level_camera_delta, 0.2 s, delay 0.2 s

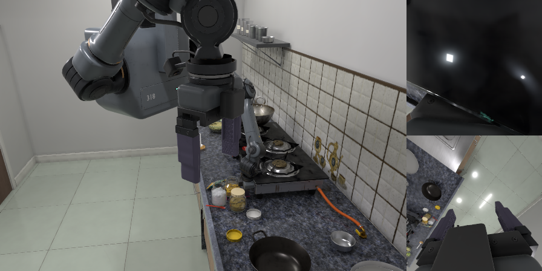R 10 221 432, 0 100 0, -60 0 -80, 94. L 201 887 1348, 1 95 33, 12 32 -94, 0. Base. Camera 903, -1 39 92, 100 2 0

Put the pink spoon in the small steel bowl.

R500500500 L501501486489499499500 B500500500
